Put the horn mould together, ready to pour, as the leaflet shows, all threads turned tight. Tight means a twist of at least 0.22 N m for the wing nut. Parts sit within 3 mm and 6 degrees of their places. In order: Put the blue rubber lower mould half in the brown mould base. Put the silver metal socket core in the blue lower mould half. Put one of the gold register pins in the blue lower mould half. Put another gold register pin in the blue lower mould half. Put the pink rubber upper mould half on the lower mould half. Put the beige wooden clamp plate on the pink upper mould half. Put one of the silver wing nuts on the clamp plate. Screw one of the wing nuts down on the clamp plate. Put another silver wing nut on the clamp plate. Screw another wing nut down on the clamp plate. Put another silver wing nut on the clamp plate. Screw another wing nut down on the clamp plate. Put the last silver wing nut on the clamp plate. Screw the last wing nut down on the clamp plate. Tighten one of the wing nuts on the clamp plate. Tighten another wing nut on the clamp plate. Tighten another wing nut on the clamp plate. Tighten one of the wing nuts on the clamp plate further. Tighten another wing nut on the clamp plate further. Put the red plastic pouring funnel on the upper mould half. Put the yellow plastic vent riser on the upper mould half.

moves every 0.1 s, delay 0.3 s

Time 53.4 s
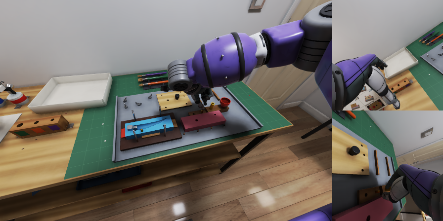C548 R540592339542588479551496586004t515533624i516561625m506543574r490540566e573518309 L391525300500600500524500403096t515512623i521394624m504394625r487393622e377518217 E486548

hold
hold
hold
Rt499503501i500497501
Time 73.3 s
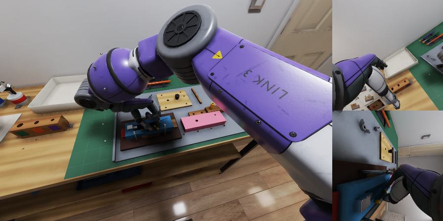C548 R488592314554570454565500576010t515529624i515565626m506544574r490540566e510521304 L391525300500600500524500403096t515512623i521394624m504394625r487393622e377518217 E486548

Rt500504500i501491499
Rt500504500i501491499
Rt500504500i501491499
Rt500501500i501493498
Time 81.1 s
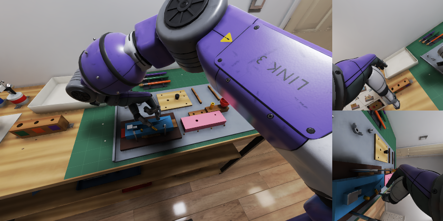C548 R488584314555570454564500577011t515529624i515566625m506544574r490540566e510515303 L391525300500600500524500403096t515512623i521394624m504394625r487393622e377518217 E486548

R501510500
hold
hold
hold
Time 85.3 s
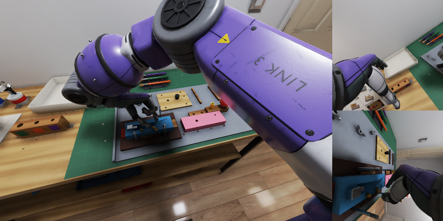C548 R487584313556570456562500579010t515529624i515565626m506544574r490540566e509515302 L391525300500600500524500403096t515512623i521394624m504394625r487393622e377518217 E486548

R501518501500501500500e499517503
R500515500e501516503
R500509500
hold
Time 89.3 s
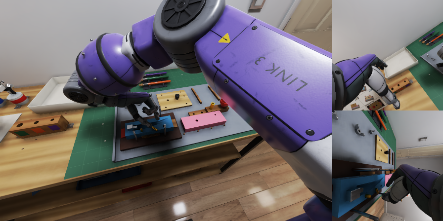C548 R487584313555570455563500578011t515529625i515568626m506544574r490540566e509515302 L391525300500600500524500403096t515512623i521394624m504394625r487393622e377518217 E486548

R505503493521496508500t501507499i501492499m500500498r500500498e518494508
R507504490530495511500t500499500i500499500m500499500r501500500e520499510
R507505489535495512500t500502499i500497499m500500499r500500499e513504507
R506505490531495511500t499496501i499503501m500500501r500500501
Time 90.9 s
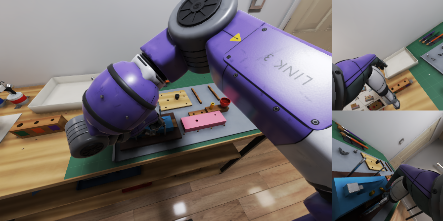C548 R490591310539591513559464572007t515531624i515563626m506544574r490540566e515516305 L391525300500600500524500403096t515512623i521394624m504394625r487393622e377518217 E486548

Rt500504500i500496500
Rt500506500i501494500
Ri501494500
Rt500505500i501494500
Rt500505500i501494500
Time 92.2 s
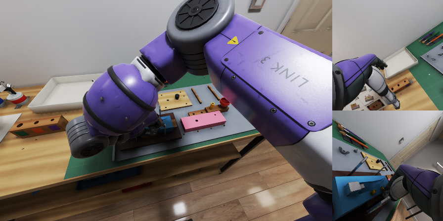C548 R490592310539591513560464572000t515536624i517553626m506544572r490540564e514517305 L391525300500600500524500403096t515512623i521394624m504394625r487393622e377518217 E486548

hold
Rt502508497m500500497r500501497
R500499500
R500496500
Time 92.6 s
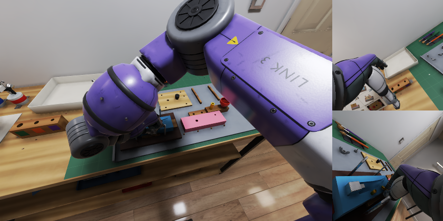C548 R490592310539591513560464572000t515538624i516556626m507544568r490540560e514517305 L391525300500600500524500403096t515512623i521394624m504394625r487393622e377518217 E486548

R501490500m500500497r500501498
R501480500500499500500e504482498
R504471503498494501500e516474501
R511466506494484503500e535472506
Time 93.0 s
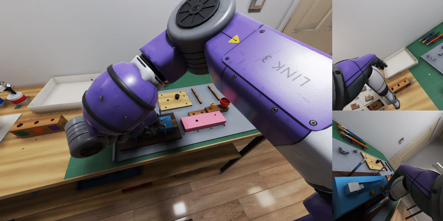C548 R490591309539591513560464572000t515538624i517556626m507544565r490541558e514517305 L391525300500600500524500403096t515512623i521394624m504394625r487393622e377518217 E486548

R517470509492476504500e550472508
R521481511491470503500e557475506
R521493511490468502500e560484504
R520501511489468501500e564490501
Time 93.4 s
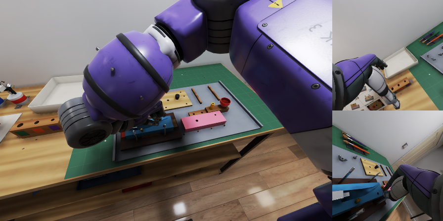C548 R492580311536592514552468579000t515538624i517556626m507544563r490542556e522507306 L391525300500600500524500403096t515512623i521394624m504394625r487393622e377518217 E486548

R519510512489469500500e561497498
R518523511490473499500
R514531508493479498500
R508532504496488499500
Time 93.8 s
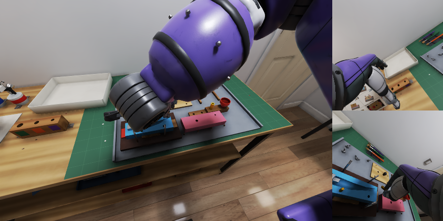C548 R501576316526596514510483598000t515538624i517556626m507544563r490542556e549499308 L391525300500600500524500403096t515512623i521394624m504394625r487393622e377518217 E486548

R502524501499495500500
R500511500
hold
hold
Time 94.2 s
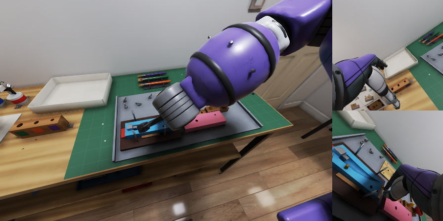C548 R507589319523597511478495597000t515538624i517556626m507544563r490542556e564505308 L391525300500600500524500403096t515512623i521394624m504394625r487393622e377518217 E486548

R500502500
R499505500
R499504500500501500500
R500501500
hold
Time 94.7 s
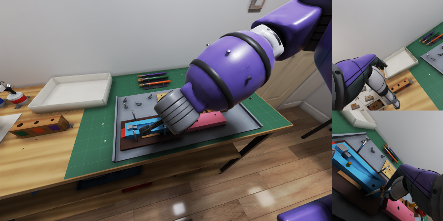C548 R507591319523597511478494597000t515538624i517556626m507544563r490542556e564508309 L391525300500600500524500403096t515512623i521394624m504394625r487393622e377518217 E486548

hold
Rt501505499i501495499
Rt500499500i500499500
Ri500501500
Rt500498500i500502500
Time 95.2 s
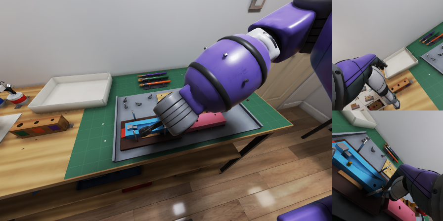C548 R506592319523597511478494597000t515538624i517556626m507544563r490542556e563509309 L391525300500600500524500403096t515512623i521394624m504394625r487393622e377518217 E486548

Rt500498500
Rt500497500i499503500
Rt500496500i499506499m500501503r500499504
Rm500499504r500498506
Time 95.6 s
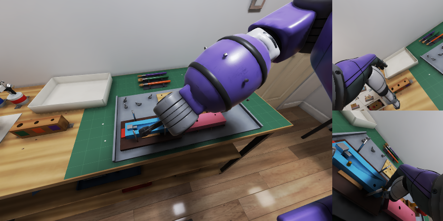C548 R506592319523597511478494597000t515536624i517557626m507544563r490542556e563509309 L391525300500600500524500403096t515512623i521394624m504394625r487393622e377518217 E486548

Rm500497506r500498506
Rt500498500m500499506r500499506
Rm500500505
Rm500501504r500500503
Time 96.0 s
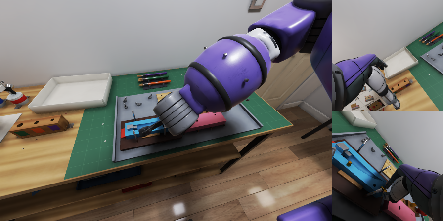C548 R506592319523597511478494597006t515532624i516562625m507544565r490541559e563509309 L391525300500600500524500403096t515512623i521394624m504394625r487393622e377518217 E486548

hold
Rm499501502
hold
R502499500499500504500
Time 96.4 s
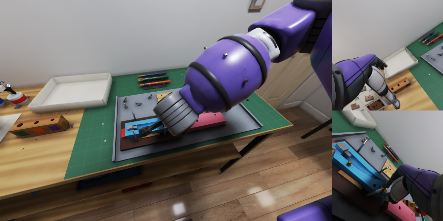C548 R506592319523597511478494597008t515530624i516564625m507543572r490540565e563509309 L391525300500600500524500403096t515512623i521394624m504394625r487393622e377518217 E486548

R505497501497499510500m500500501e530501493
R507497502496499515500e541502488
R505498501495498517500e546512486
R503500501495498518500e548522484
R503500502495498518500
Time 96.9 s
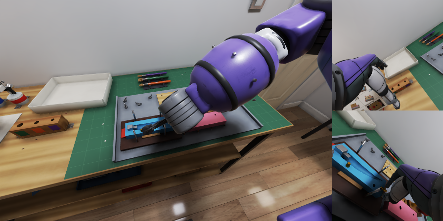C548 R507591319517598509478495597009t515530624i516564625m506543574r490540566e569509308 L391525300500600500524500403096t515512623i521394624m504394625r487393622e377518217 E486548

R504502501495498518500
R504501501495498518500
R504501501494498517500
R503501501494498517500
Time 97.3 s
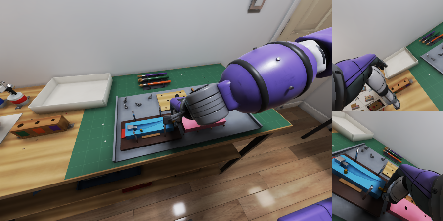C548 R508592319491600502477496597008t515530624i516564625m506543574r490540566e588516301 L391526300500600500524500403096t515512623i521394624m504394625r487393622e377518217 E486548

R503502501494498517500
R503501501495498517500
R503501501494498518500
R502502501494498518500
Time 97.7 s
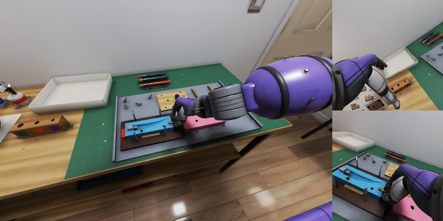C548 R508592319465594493475498597008t515530624i516564625m506543574r490540566e603523291 L391526300500600500524500403096t515512623i521394624m504394625r487393622e377518217 E486548

R502502501494498516500
R502502501494498516500
R502501501496499513500
hold
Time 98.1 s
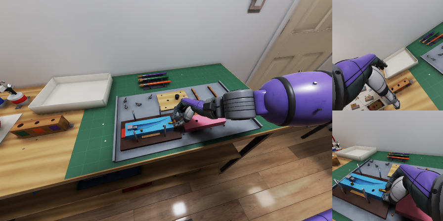C548 R508592319443580484472499596008t515530624i516564625m506543574r490540566e611529282 L391526300500600500524500403096t515512623i521394624m504394625r487393622e377518217 E486548

R500500500
hold
hold
R499503499500501500500
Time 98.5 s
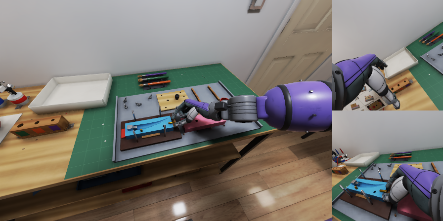C548 R509592320430568478470500595008t515530624i516564625m506543574r490540566e613532279 L391526300500600500524500403096t515512623i521394624m504394625r487393622e377518217 E486548

R498504499500502500500
R498503499
hold
hold
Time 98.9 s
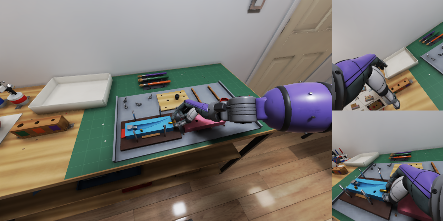C548 R508592319430568479471500596008t515530624i516564625m506543574r490540566e613532279 L391526300500600500524500403096t515512623i521394624m504394625r487393622e377518217 E486548

Ri499500501
Rt500504500i499497500
Ri500497500
Ri500495500
Rt500504500
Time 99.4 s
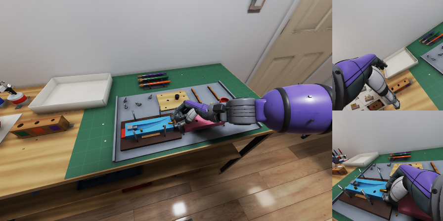C548 R508593319430568480472500596008t515530624i516563625m506543574r490540566e613534279 L391526300500600500524500403096t515512623i521394624m504394625r487393622e377518217 E486548

Ri500495500
Rt500503500i501493499
Rt500504500i501492499
Ri501493499
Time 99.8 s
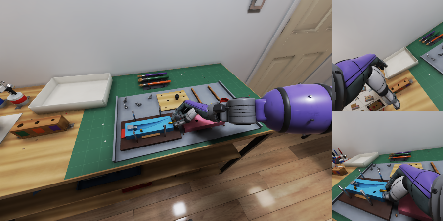C548 R508593320430568480472499596002t515535624i515561626m506543574r490540566e613533279 L391526300500600500524500403096t515512623i521394624m504394625r487393622e377518217 E486548

Rt500502500i500496499
Rt501503499i501494498m500500499
Rt501507497i502490496m500500497r500501498
Rt501509497i502489496r500500497
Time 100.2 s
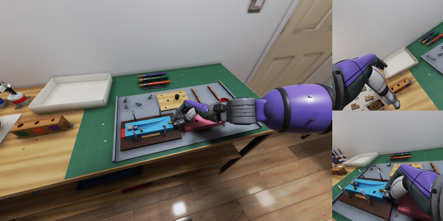C548 R508593320430568480472499596000t515538625i516558626m506543574r490540566e613533279 L391526300500600500524500403096t515512623i521394624m504394625r487393622e377518217 E486548

Rt501510497m500500497
Rm500500497r500500497
Rm500500497r500500497
Rm500500497
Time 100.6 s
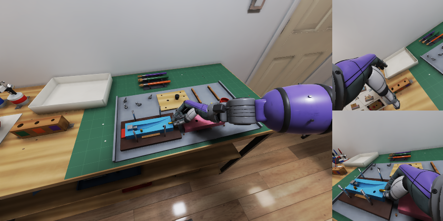C548 R508593320430568480472500596000t515538624i516555625m506543572r490541564e613534279 L391526300500600500524500403096t515512623i521394624m504394625r487393622e377518217 E486548

Rm500500497r500501497
R499500499
R499496499m500500497r500501497
R500492499
